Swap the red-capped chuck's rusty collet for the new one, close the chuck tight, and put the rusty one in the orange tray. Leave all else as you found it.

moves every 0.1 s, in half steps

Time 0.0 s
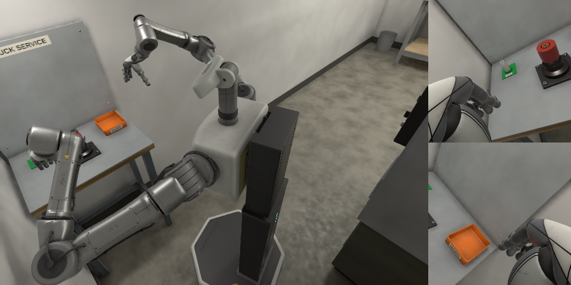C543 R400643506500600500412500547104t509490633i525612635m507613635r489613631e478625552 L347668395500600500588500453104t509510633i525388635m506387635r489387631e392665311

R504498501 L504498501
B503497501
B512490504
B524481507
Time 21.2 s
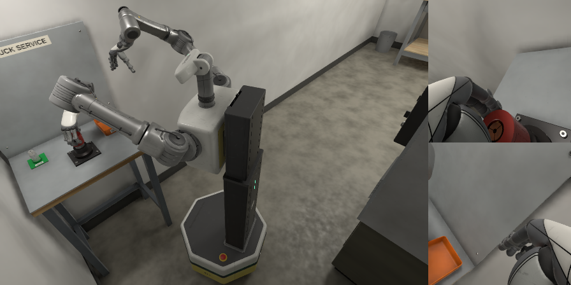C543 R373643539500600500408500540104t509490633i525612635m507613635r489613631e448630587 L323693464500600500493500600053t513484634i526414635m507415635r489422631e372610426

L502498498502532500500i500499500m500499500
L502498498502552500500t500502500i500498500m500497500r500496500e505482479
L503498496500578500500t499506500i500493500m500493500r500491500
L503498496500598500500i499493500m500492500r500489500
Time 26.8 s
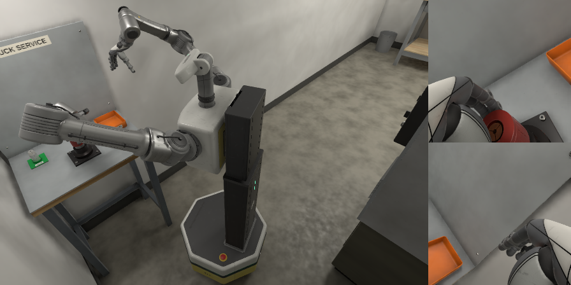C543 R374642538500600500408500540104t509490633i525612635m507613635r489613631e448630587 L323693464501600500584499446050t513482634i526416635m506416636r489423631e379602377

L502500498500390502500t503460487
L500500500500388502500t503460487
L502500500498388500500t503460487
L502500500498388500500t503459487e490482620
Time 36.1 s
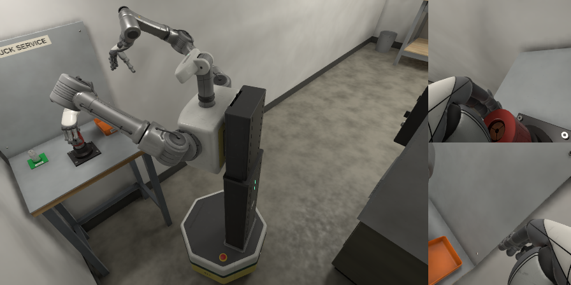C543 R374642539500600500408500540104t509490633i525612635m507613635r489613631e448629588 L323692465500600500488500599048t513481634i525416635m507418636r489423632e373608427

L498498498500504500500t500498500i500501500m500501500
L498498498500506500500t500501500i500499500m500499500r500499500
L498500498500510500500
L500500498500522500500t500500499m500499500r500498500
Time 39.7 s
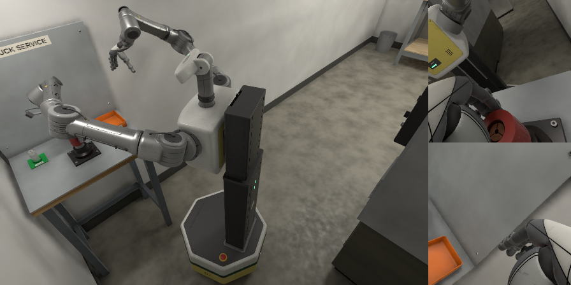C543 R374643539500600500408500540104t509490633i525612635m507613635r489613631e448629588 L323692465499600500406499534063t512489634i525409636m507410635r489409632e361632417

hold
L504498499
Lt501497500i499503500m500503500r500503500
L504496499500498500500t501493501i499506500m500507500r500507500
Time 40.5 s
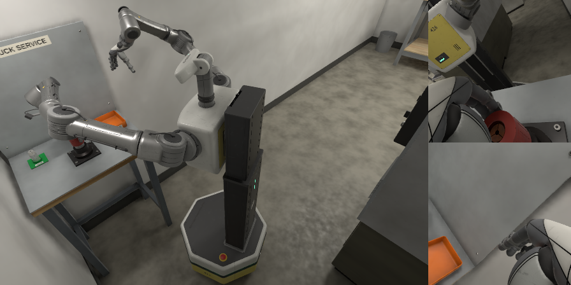C543 R374643539500600500408500540104t509490633i525612635m507613635r489613631e448629588 L323692465500600499403500523052t513485635i525416636m507417636r489421632e361632417

L502500498500438502500t502472493i498514497m500507497e498496471
L501500496502412500500t504458487i498521495m499511496
L501498496502394500500t504460488
L503498494502388500500t504459487i498524494m500514496r500502500e499510385
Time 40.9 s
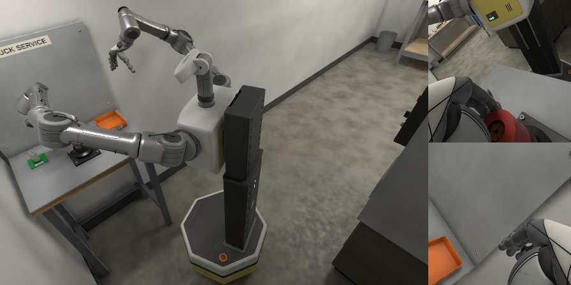C543 R373643539500600500408500540104t509490633i525612635m507613635r489613631e448629588 L322692465500600499405499468049t513482634i525416635m506418635r489421632e361629404

L505498497502388500500t504460488m500514497r500503500e508514374
L505496497502388500500t504460487
L505496497502388500500t504459487
L505498497504388501500t504459487e543446417
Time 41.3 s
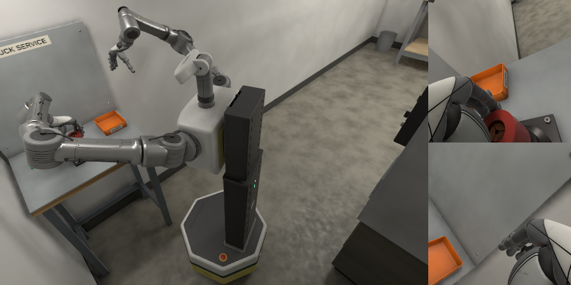C543 R373642538500600500408500540104t509490633i525612635m507613635r489613631e448630587 L322692464501600498468498405048t513482634i525417635m506418635r489424632e365627380

L507498497504392503500t504459487
L506498499502404502500t504460487
L506498501502414502500t504460487e547408513
L506498501502430500500t504460487
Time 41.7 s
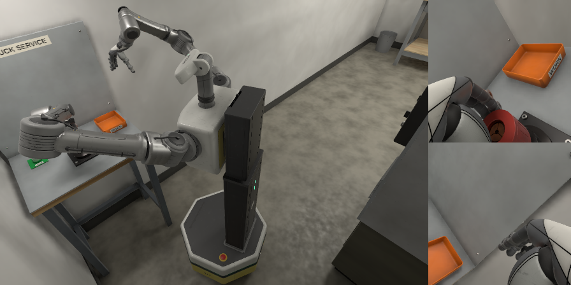C543 R373642538500600500408500540104t509490633i525612635m507613635r489613631e448630588 L322692464501600500535499406048t513481634i525417635m506418635r489424632e375610373

L508498501502448500500t504460487e539408562
L506498501500456502500t504460487e539412579
L506498501498460502500t504460487e526446554
L508498501498460500500t503460487e503496507
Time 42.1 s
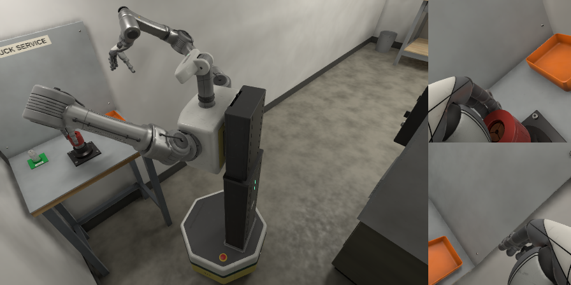C543 R374643539500600500408500540104t509490633i525612635m507613635r489613631e448630587 L322692464501600500563499422048t513481634i525417635m506418636r489424632e383594384

L508500501500452500500t503460487e480534469
L508500501500426502500t503460487e465560463
L506498503500402502500t503460487e455566487
L506498503500390502500t503460487e459544534
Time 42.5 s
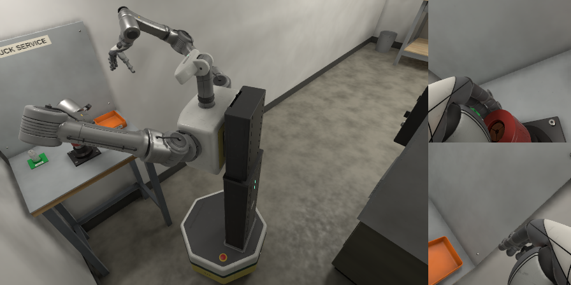C543 R373642538500600500408500540104t509490633i525612635m507613635r489613631e448630587 L323692464501600500595500470048t513481634i525416635m506418636r489424632e378604378

L505498505500388500500t503460487
L505498505500388500500t503461487e485484613
L503498505498388500500t503460487
L503498505498388500500t503460487
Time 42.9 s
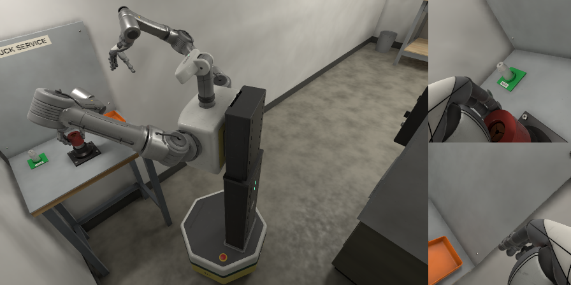C543 R374642538500600500408500540104t509490633i525612635m507613635r489613631e448630587 L323692464500600502587499549048t513481634i525417635m506418636r489424632e374603396

L501498504498388500500t503460487e496502623
L502498502496388499500t503460487
L502498502496388499500t503460487e496526607
L500498502498388500500t503460487e498532599
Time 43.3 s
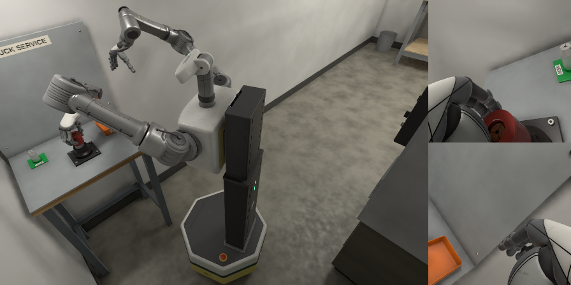C543 R374643539500600500408500540104t509490633i525612635m507613635r489613631e448630587 L323692464500600501523500597048t513481634i525416635m506418635r489424632e373604418

L500496502498402500500t503460487
L502492500498444500500t503460487
L500486498500480500500t503461488
L502478498t502461488
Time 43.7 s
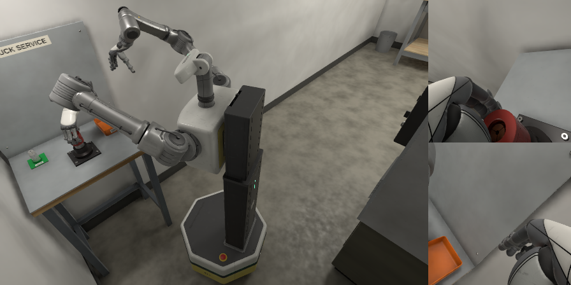C543 R373643539500600500408500540104t509490633i525612635m507613635r489613631e448630587 L323691465500600500487500599048t513481634i525416635m506418636r489424632e373608427

L502474498t502461488m501514496
L502482498t502461488
Lt502461488
L502494498t502461488
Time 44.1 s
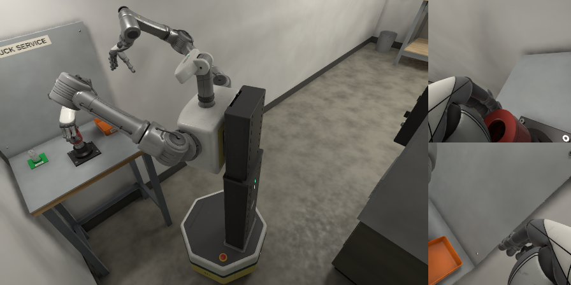C543 R374643539500600500408500540104t509490633i525612635m507613635r489613631e448630588 L323688465500600500488500599048t513481634i525416635m507418636r489424632e374607427

Lt502461488
Lt502461488
Rt500501500m500499500r500499500 Lt502462488
Rt501504501i500496501m500496500r500496500 L502476498500506500500t502462488
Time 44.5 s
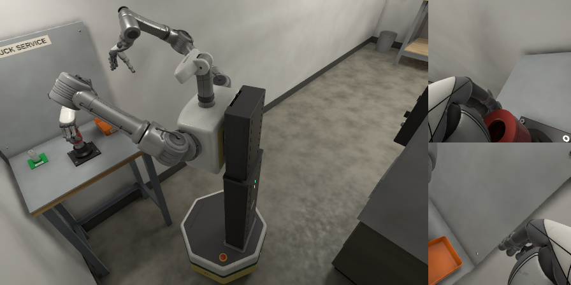C543 R374643539500600500408500540104t509491633i525612635m507612635r489613631e448630588 L323688465500600500488500599048t513481634i525416635m507418636r489424632e374607427

Rt501507501i500493501m500492500r500493500 L502450498500516500500t502462488
Rt501509500i500490500m500490500r500490500 L496428489500542500500t502461488
Rt502510500i500490499m500489500r500489500 L487422476500572502500t502461488e521452442
Rt502510500i500491499m500489500r500489500 L472448455500590502500t502461488e513462411
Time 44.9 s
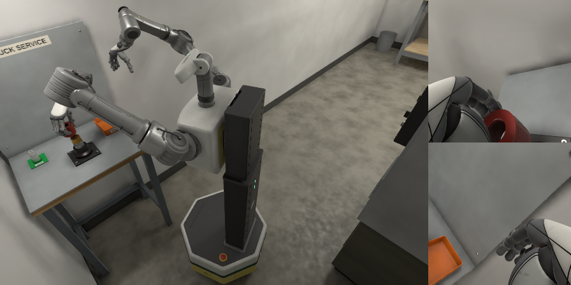C543 R374643539500600500408500540082t511502634i525599635m506600635r489600631e448629588 L321674462499600500526500597048t513481634i526416635m507418636r489424632e377599419

Rt502510500i500495500m500490500r500490500 L459490437500594500500t502462488e499488385
Rt501505500i500495500m500495500r500495500 L448522426500594500500t502462488e491512369
Rt501504500i500495500m500497500r500497500 L447532423502596500500t502462488e492526359
R493508481500496500500t500504500i500495500e491498493 L448534426502596500500t502462488e496544352
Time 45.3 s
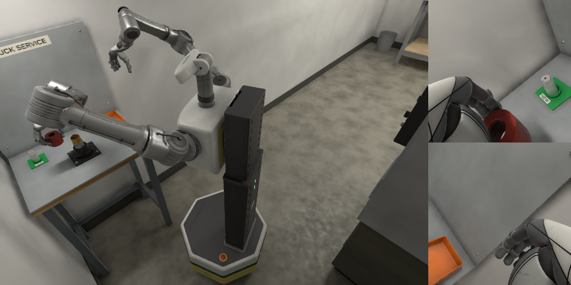C543 R373643538500600500408500540067t512509634i525593635m506593635r489593631e448630587 L310679447501600500582500557048t513481634i526416635m507418636r489424632e377599392

R482518459500490500500t500499500i500499500e480492485 L452532426502596500500t502462488e496570350
R466532432500484500500t500499500 L457544433502596500500t502462488e502576363
R452544412500480500500t500499500i500500501 L462560442504594501500t502462488e508570388
R444554401500478500500i500499500 L475578464504594501500t502462488e503564424
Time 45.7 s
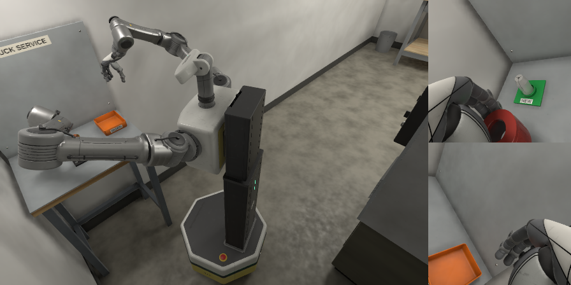C543 R365651523501600500404501528067t512509634i525592636m506592635r489593631e440630582 L301690434501600499600499491048t513481634i526416635m507418636r489424632e378613364

R444556399500476502500i500499500 L490590484504590503500t502462489e497556453
R446556399500476502500 L501588496504564503500t502462489e489546478
R448554399498476502500 L504576499502530502500t502462489e482540497
R446554397498476502500 L504558501502508500500t502462489i497524495e481534505
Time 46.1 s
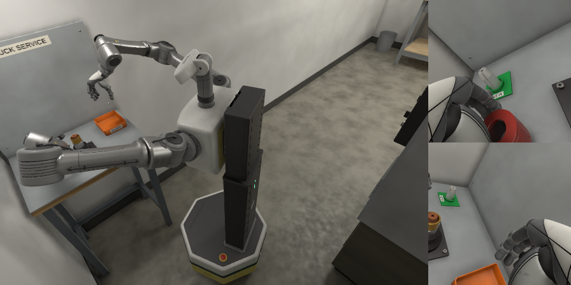C543 R353663501502600500401502511066t512510634i525591635m506592635r489593631e425636569 L300708433500600499589500454048t513481634i526416635m507418636r489424632e377622358

R444554397500474502500 L504542501t502462489e485526506
R440552398499474504500 L504520501t502462489e489514506
R436546402497476504500 L504504501t502462489
R429540409497484504500 Lt502462489
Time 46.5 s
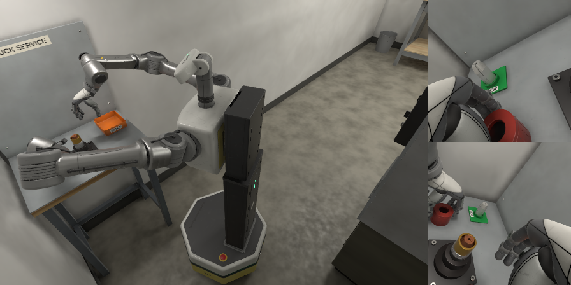C543 R339674479502600501400502493066t512510634i525591635m506592635r489593631e414642553 L300712433500600500589500454048t513481634i525416635m507418636r489424632e375625358

R423534416 Lt502462489
R431524431500498502500 Lt502462489
R447516448 Lt502462489
R470506471 Lt502462489
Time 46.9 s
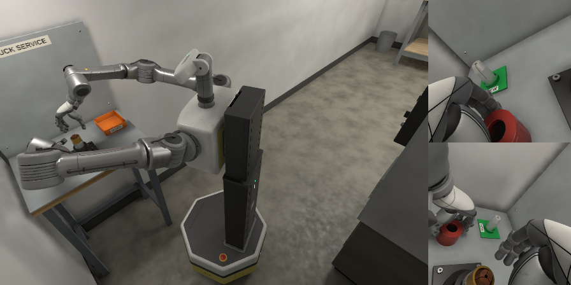C543 R326679465502600501400502491066t512510634i525591635m506592635r489593631e407644534 L300712433500600501589500454048t513481634i525416635m507418636r489424632e375625358

R489500492 Lt502462489
Lt502462489
R504498503 Lt502462489
Lt502462489
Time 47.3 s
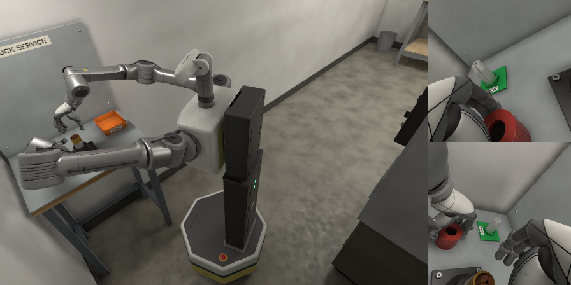C543 R325679465501600500400501492066t512510634i525591635m506592635r489593631e406644532 L300712433500600501589500454048t513481634i525416635m507418636r489424632e375625358

R502498500500500502500 Lt502462489
R502502502t500502500i500498500m500498500r500498500 L504500501t501475494i498516497m500509497
R496520501t501506500i500494500m500494500r500494500 Lt500494500i500504500m500502500
R492536501t501509500i500491500m500491500r500491500 Lt500501500i500499500m500499500
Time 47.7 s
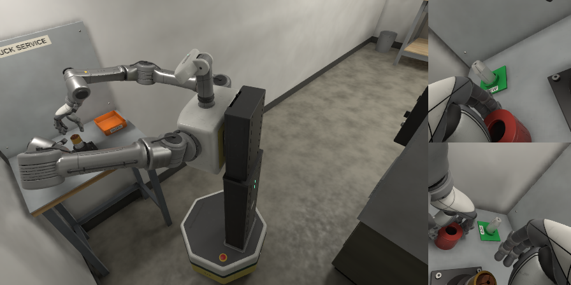C543 R324682465500600500400500492059t512513634i525588635m506589635r489589631e406645532 L300712433500600501589500454050t513482634i525416636m507417636r489424632e375625358

R494546499t502511500i500489500m500489500r500489500 L502500500r500499500
R498544500t502511500i500489500m500489500r500489500 Lt500500499i500499500m500499500r500498500
R500534502t502510500i500489500m500489500r500489500e496532497 Lt500500499m500499500
R502522502t501509500i500495500m500495500r500495500 Lt500503500i500497500m500496500r500496500
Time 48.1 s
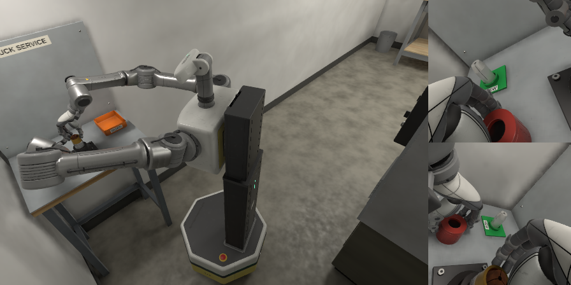C543 R322690464500600500400500492037t514523634i525576636m506576636r489575631e405651532 L300713433500600500589500454053t513484633i526414636m507416636r489422632e375625358

R504510501498504502500t500497500i500500499r500495500 Lt499507500i499493500m500493500r500490500
R504504501500506502500t500509498i499494498m500497499r500496500 Lt499509500i499489499m500491499r500486500
R502500502500508500500t502524493i498485496m500492497 Lt499505500i500493500m500494500
R502496500500506500500t504538486i498478494m500489496 Li500498500m500498500
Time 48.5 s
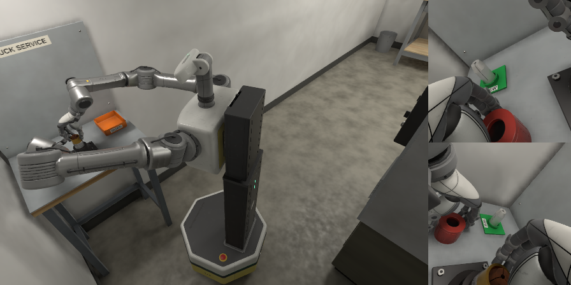C543 R322692464500600500400500495035t514524634i525575635m506575635r489571631e405652532 L300713433501600500589500454070t512492634i525404635m507407635r489409632e375625358

R504494501t504538486m500489496 Lt500499500i500503500
R504484501t504538486i498477493m500488496r500498500
R504458503t504537487m500487496
R515438508t504536487 L504490501i500501500
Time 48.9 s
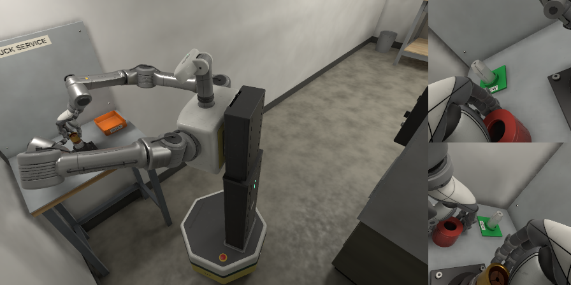C543 R323686465500600500400500497033t515526634i526575635m507575635r489569631e405649531 L300712433501600500589500454068t512491634i525407635m507407636r489408632e375625358

R549438523500498500500t503535487 L504464501
R585454541t503533489i496478494m500488496 L504432503
R611480555500498500500t503530490i496480494 L506400503500502500500
R621502560t502527491i497481494m500489496e538514599 L509382507500510500500e524452504
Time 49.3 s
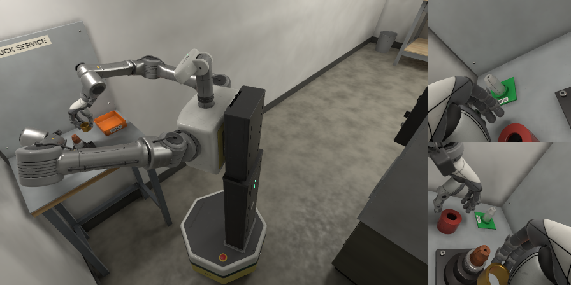C543 R340679474498600500400498495033t515526634i525575636m507576636r489569631e410644546 L301697433500600501588500453067t512491634i525408635m507407636r489408632e379620357

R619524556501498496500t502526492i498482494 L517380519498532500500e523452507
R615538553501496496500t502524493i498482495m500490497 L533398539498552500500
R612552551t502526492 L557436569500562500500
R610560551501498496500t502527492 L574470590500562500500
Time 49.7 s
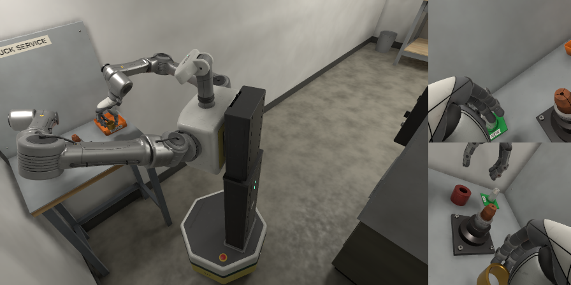C543 R364688485498600500400498493033t515526634i526575636m507575636r489569631e420650566 L309679444500600501565501424067t512491634i525408635m507407636r489408632e382613357

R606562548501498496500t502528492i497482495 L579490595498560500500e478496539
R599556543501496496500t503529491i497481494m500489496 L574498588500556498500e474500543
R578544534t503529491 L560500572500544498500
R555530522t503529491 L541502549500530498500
